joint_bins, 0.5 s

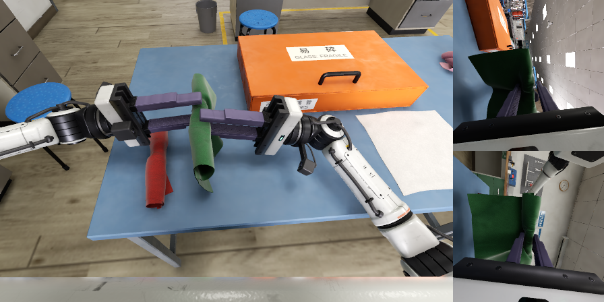R joints 22 23 -30 95 -52 63 -172, 414 40 159, -8 97 22, 2 -22 98, 24. L joints 64 59 -89 100 9 47 -31, 447 55 161, 9 -99 9, 0 9 100, 43. Torso joints 295. Base. Head 0 55. Camera 142 0 453, 57 0 -82, 0 -100 0

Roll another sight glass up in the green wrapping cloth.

128 128 128 128 128 128 128 33 128 127 128 128 128 127 128 85 128 128 128 128 128 128
